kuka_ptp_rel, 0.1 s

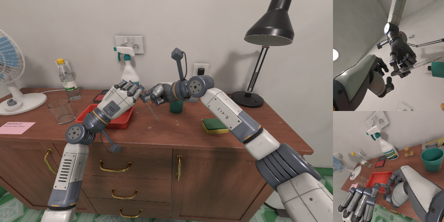R joints 75 13 -53 70 -103 53 -108, 571 123 151, -16 90 -40, 97 7 -23, 0, tips 17 34 107, 20 50 107, 6 45 65, -10 42 57, -22 41 52. L joints 27 18 2 98 110 -40 -126, 573 132 187, 96 -28 10, 27 71 -64, 6, tips 17 -32 106, 18 -63 108, 7 -43 74, -10 -40 66, -22 -39 60. Torso joints 396. Camera 128 5 405, 82 5 -57, 6 -100 0

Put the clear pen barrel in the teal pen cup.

R: PTP_REL {A1 0.11, A2 0.15, A3 0.07, A4 0.19, A5 -0.32, A6 -0.14, A7 0.72}
R: SET_thumb({thumb_x -0.8, thumb_y 0.9, thumb_z -1.0})
R: SET_index({index_x 0.4, index_y 0.9, index_z 1.4})
L: PTP_REL {A1 0.28, A2 1.56, A3 0.57, A4 1.40, A5 -2.16, A6 0.96, A7 5.44}
